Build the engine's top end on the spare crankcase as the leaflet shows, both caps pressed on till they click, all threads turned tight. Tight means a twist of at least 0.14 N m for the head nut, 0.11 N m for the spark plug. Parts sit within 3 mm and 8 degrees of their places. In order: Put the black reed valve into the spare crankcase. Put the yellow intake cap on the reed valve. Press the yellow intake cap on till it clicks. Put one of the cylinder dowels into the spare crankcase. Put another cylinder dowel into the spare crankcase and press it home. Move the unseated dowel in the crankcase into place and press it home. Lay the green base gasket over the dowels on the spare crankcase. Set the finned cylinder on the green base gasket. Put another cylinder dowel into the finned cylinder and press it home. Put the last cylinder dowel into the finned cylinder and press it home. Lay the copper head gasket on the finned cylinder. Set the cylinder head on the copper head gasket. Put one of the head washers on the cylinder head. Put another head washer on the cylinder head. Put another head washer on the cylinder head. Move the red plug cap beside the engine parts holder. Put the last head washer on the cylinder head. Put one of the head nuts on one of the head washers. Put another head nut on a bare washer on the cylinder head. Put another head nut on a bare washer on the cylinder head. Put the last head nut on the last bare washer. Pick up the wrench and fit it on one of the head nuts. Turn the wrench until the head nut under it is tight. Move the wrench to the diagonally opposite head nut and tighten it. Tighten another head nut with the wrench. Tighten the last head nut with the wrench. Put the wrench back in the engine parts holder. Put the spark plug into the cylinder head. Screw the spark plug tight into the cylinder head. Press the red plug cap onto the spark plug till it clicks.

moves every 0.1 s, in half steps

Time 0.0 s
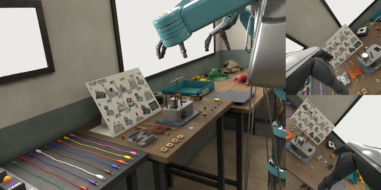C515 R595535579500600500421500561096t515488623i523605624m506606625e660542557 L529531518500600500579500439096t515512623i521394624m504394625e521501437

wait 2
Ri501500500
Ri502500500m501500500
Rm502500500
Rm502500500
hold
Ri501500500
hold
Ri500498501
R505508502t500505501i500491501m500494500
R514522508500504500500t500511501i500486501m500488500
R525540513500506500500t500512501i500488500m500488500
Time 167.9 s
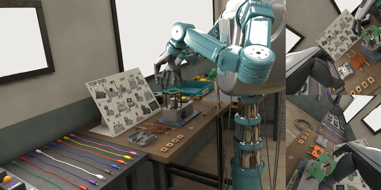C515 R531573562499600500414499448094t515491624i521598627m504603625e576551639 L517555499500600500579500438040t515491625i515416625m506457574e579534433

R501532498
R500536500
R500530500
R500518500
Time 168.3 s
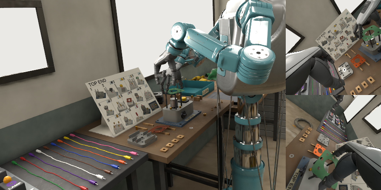C515 R531580562499600499414499448094t515491624i521598627m504603625e579553639 L517555499500600500579500438040t515491625i515416625m506457574e579534433

hold
R500500500
Rt500504501i500504499m500498500
Rt500506501i500502499m500495500
Rt500506500
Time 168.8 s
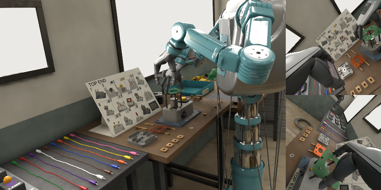C515 R531580562499600499414499448091t515494625i521600626m504601625e579554639 L517555499500600500579500438040t515491625i515416625m506457574e579534433

Ri500498499m500495500
Rt500498500i500502500m500495500
Rt500503501i500499500m500499500
Rt500505501m500501500
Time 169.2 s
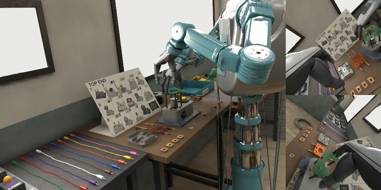C515 R531580562499600499414499448090t515494624i521601626m504597625e579554639 L517555499500600500579500438040t515491625i515416625m506457574e579534433

hold
hold
R500500500500490500500t500504501m500499500
R500498500500480500500e491484516
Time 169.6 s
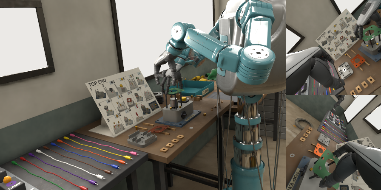C515 R531580561499600499416499446088t515495624i521598627m504599625e579553640 L517555499500600500579500438040t515491625i515416625m506457574e579534433

R499496502500474500500i500501499
R500496500500472500500
R500496500500472500500
R499498502500472500500
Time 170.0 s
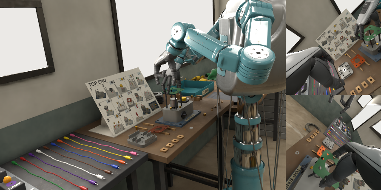C515 R531579562499600499428499431087t515496625i521597627m504598625e577550643 L517555499500600500579500438040t515491625i515416625m506457574e579534433

R499498502498474499500
R499498502498480499500
R499500502500490500500
Rt500503500
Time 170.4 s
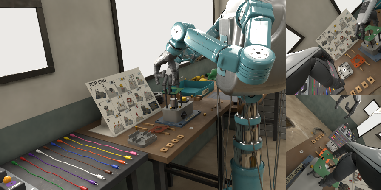C515 R531579562499600499438498421085t515497625i520596627m504598625e576547646 L517555499500600500579500438040t515491625i515416625m506457574e579534433

Rt500502500i501502499
hold
hold
Rt500499500m500501500
Rt500495500i500507498m500504500
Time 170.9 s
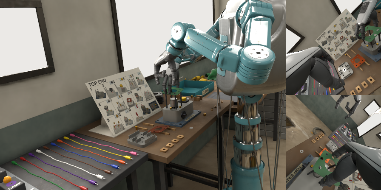C515 R531579562499600499438499421083t515498625i521594627m504598625e576547646 L517555499500600500579500438040t515491625i515416625m506457574e579534433

Rt500491498i500510497m500507500
Rt500491498i500511497m500507500
hold
hold
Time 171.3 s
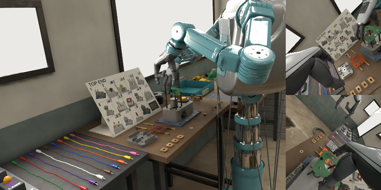C515 R531579562499600499438499421096t515488623i521604625m504606625e576547646 L517555499500600500579500438040t515491625i515416625m506457574e579534433

hold
hold
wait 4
R499500497509498500500
R500498496517496501500
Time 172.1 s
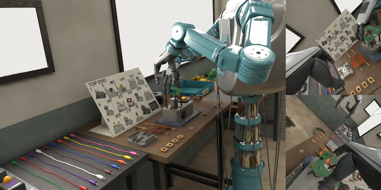C515 R531579562499600501439500421096t515488623i521606624m504606625e575547645 L517555499500600500579500438040t515491625i515416625m506457574e579534433

R498498495521494503500
R498500495519494502500
R500506496513498501500
R501510498
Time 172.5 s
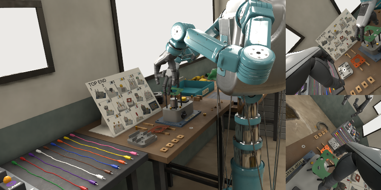C515 R531579561498599514441510420096t515488623i521606624m504606625e571545640 L517555499500600500579500438040t515491625i515416625m506457574e579534433

R500510500
hold
hold
Rt500503501i500497501m500498500
Rt500505501i500495501m500495500
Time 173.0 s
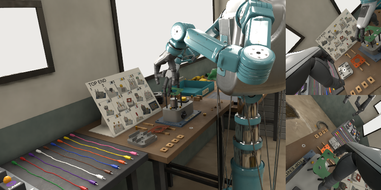C515 R531581561497599514441510420096t515488623i521605624m504606625e571545640 L517555499500600500579500438040t515491625i515416625m506457574e579534433

hold
Rt500505501i500494500m500495500
Rt500506500i500495500m500495500
Rt500506500i500495500m500495500
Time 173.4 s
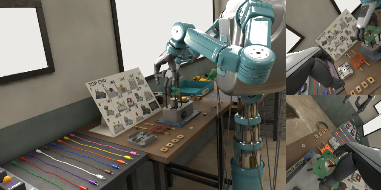C515 R531581561497599514441510420090t515494624i521598625m504600625e571545640 L517555499500600500579500438040t515491625i515416625m506457574e579534433

Rt501500500i500499500m500495500
Rt500503501i500498501m500499500
Rt500508502i500496501
hold
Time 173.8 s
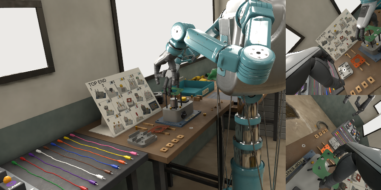C515 R531581561497599514441510420087t515495624i521597626m504598625e571545640 L517555499500600500579500438040t515491625i515416625m506457574e579534433

Rt500507501m500499500
hold
hold
R499496502492502499500m500498500
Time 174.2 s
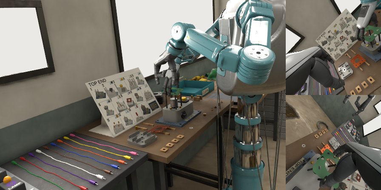C515 R531581561497599514441510420086t515496624i521597625m504598625e571545640 L517555499500600500579500438040t515491625i515416625m506457574e579534433

R501492503484504497500
R502492505482506496500
R503496508484506497500
R502498505490504498500
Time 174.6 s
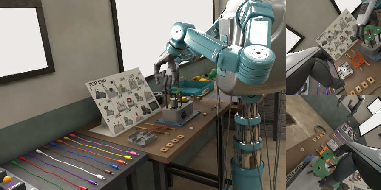C515 R531579562500600502438502421086t515496624i521597625m504598625e575547644 L517555499500600500579500438040t515491625i515416625m506457574e579534433

hold
hold
hold
hold
R498504499494500493500
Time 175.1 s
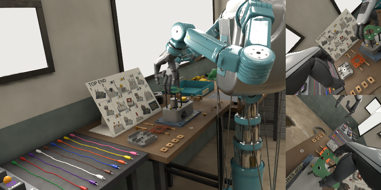C515 R531579562500600501438501422086t515496624i521597625m504598625e575547645 L517555499500600500579500438040t515491625i515416625m506457574e579534433

R496506500490500487500
hold
R499502502497502497500
hold
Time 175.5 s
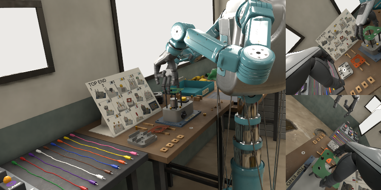C515 R531580562506600496437501422086t515496624i521597625m504598625e576547645 L517555499500600500579500438040t515491625i515416625m506457574e579534433

hold
hold
R498502499501498503500
R498504499
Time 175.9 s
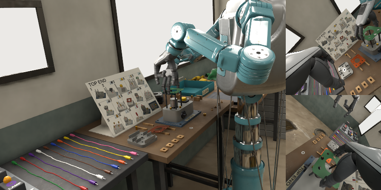C515 R531580562506600496437501422086t515496624i521597625m504598625e576547645 L517555499500600500579500438040t515491625i515416625m506457574e579534433

R501506498
R503508499
hold
R499502502
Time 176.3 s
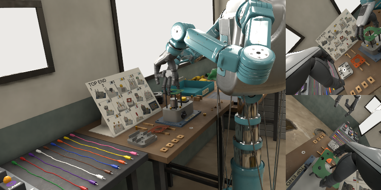C515 R531581562505600496438501422086t515496624i521597625m504598625e576548645 L517555499500600500579500438040t515491625i515416625m506457574e579534433

hold
hold
hold
R500512500
R500524500
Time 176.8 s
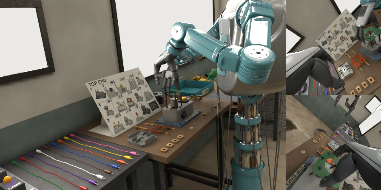C515 R531583562505600496438501422086t515496624i521597625m504598625e577548645 L517555499500600500579500438040t515491625i515416625m506457574e579534433

R501530498
R500530500
R500530500
R500530500
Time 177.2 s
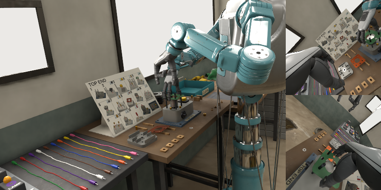C515 R531589562505600497438501422086t515496624i521597625m504598625e579550645 L517555499500600500579500438040t515491625i515416625m506457574e579534433

R500530500
R500528500
R500530500
R500530500
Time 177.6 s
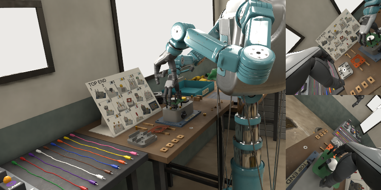C515 R531596562505600496438501422086t515496624i521597625m504598625e581552644 L517555499500600500579500438040t515491625i515416625m506457574e579534433

R500528500
R500524500
R500516500
hold
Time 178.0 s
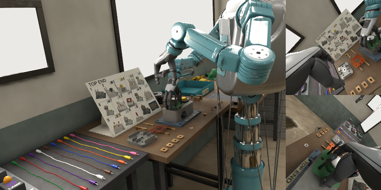C515 R531600562505600496438501422086t515496624i521597625m504598625e582553643 L517555499500600500579500438040t515491625i515416625m506457574e579534433

hold
hold
R503504499
R503506499
hold
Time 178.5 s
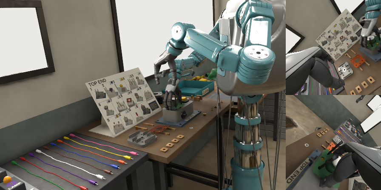C515 R531600562505600496438500422086t515496624i521597625m504598625e582554643 L517555499500600500579500438040t515491625i515416625m506457574e579534433

hold
Rt500503500i500498500m500499500
Rt500499500i500499500m501500500
Ri500501500m500501500
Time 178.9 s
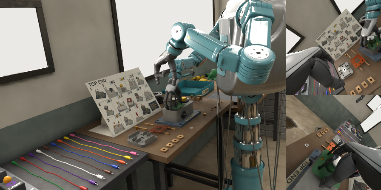C515 R531600562505600496438500422088t515495624i521597625m504598625e582554643 L517555499500600500579500438040t515491625i515416625m506457574e579534433

Rt500499500i500502500m500502500
Rt500498500i500503500m500503500
Rt500497500i500503500m500504500
Rt500494499i500506499m500507500
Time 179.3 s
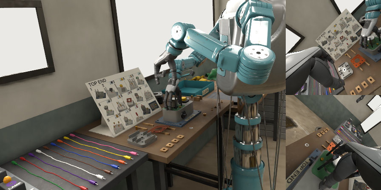C515 R531601562505600496438500422093t515492624i521601625m504601625e582554643 L517555499500600500579500438040t515491625i515416625m506457574e579534433

hold
hold
hold
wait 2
R500484500t501500500
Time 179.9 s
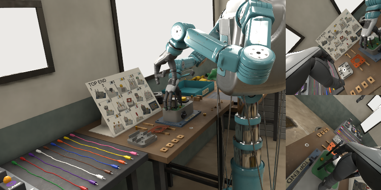C515 R531600562505600496438500422096t515488623i521606624m504606625e582554643 L517555499500600500579500438040t515491625i515416625m506457574e579534433

R500462500
R500438500
R500426500
R499420502
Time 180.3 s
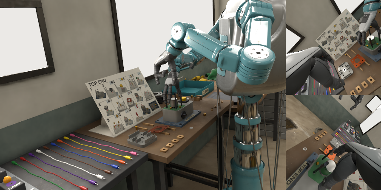C515 R531589562505600496438500422096t515488623i521606624m504606625e579551644 L517555499500600500579500438040t515491625i515416625m506457574e579534433

R500424500e471468507
R500438500e474472504
R498456499
R500478500
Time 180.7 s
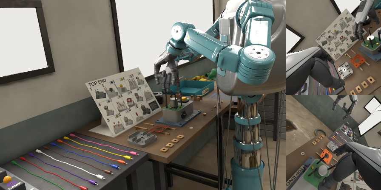C515 R531576562505600496438501422096t515488623i521606624m504606625e574546645 L517555499500600500579500438040t515491625i515416625m506457574e579534433

hold
R500500500
hold
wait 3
Rt500497499i500504498m500502499
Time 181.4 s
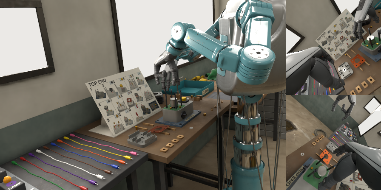C515 R531575562505600496438501422096t515488623i521606624m504606625e574545645 L517555499500600500579500438040t515491625i515416625m506457574e579534433

Rt500489495i500513494m500509496
Rt498482490i500520488m500517490
Rt499480486i500519485m500518487
Rt498486488m500515488
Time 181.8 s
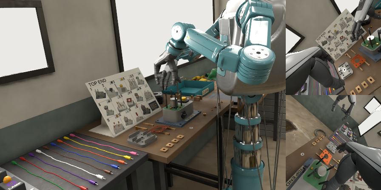C515 R531575562505600496438501422096t514468612i521626611m504624614e574545645 L517555499500600500579500438040t515491625i515416625m506457574e579534433

Rt501492492m500509492
hold
hold
R503502519500506500500t500503502i500498502m500497503
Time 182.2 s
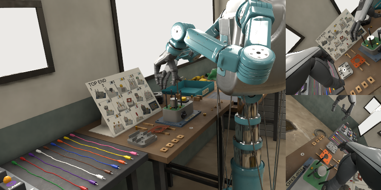C515 R531575562505600496437501422096t515464606i521629607m504630608e574545645 L517555499500600500579500438040t515491625i515416625m506457574e579534433

R506502542502512501500t500509507i500492507m500491508
R509504568501520503500t500512510i500488510m500488510
R510504585501526503500t500510508i500489509m500492506
R511506599501530503500t500507505i500494504m500494504
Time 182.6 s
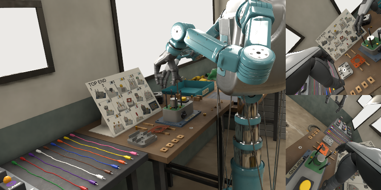C515 R533576577503600496426500433096t515475616i521618617m504619618e582545655 L517555499500600500579500438040t515491625i515416625m506457574e579534433

R508506606502532501500t500502502i500497501m500497501
R500506609502532501500t501512504i499487504m500491502
R491506610502534501500t500496497i500500501m500499501
R481506607501534503500t500498499
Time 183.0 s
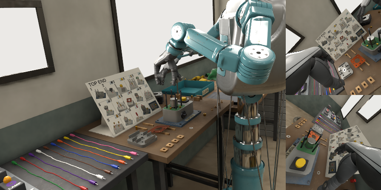C515 R532577600501600497412499453096t515480618i521613620m504614620e596541669 L517555499500600500579500438040t515491625i515416625m506457574e579534433

R471506605503534503500t500508502i500497501m500498501
R462504601503532503500t501529507i499481505m500490502
R456504599502532501500t500498499i500502499m500502500
R452504599501534503500m500505499
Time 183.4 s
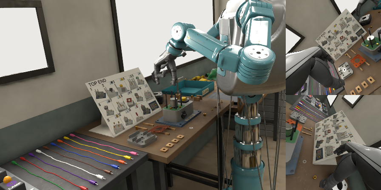C515 R524578621499600498403498475096t515490622i521608621m504612621e603535676 L517555499500600500579500438040t515491625i515416625m506457574e579534433

R450504598503534503500m500507498
R451504596503532503500
R452504595501532503500
R458508584501530503500
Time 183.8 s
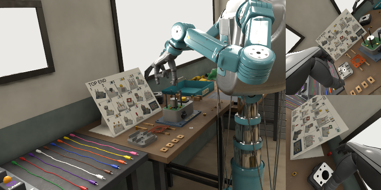C515 R514579642497600499400497498096t515478618i521616619m504617619e605533677 L517555499500600500579500438040t515491625i515416625m506457574e579534433

R466518568504526502500
R478538545502516501500e494508493
R488560523e500514491
R496576509
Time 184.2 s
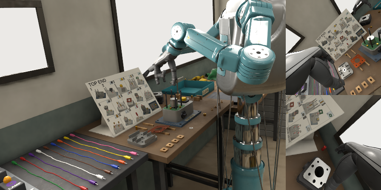C515 R510586650496600500400496508096t515478618i521616619m504617619e603535676 L517555499500600500579500438040t515491625i515416625m506457574e579534433

R499582502
R500566500
R501546498
R500524500
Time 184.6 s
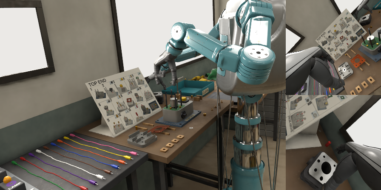C515 R510601650496600500400496508096t515478618i521616619m504617619e604540673 L517555499500600500579500438040t515491625i515416625m506457574e579534433

hold
hold
hold
R501512498
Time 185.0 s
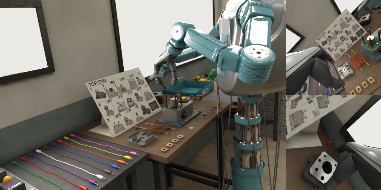C515 R510601650496600500400496508096t515478618i521616619m504617619e604541672 L517555499500600500579500438040t515491625i515416625m506457574e579534433

R499526497
R499532497
R498532499
R500532500
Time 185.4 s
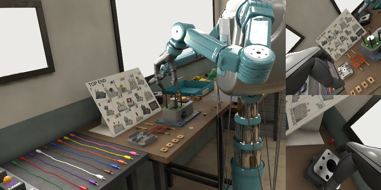C515 R510608650496600500400496508096t515478618i521616619m504617619e603543670 L517555499500600500579500438040t515491625i515416625m506457574e579534433

R502532501
R500532500
R501528498
R500516500
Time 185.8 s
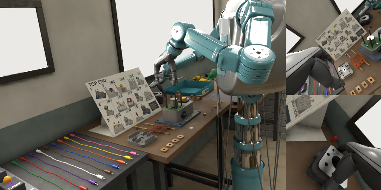C515 R510614650496600500400496508096t515478618i521616619m504617619e603546668 L517555499500600500579500438040t515491625i515416625m506457574e579534433

hold
hold
Rt500503502i500496502m500497502
Rt500505503i500494503m500495503
Ri500494503m500495503
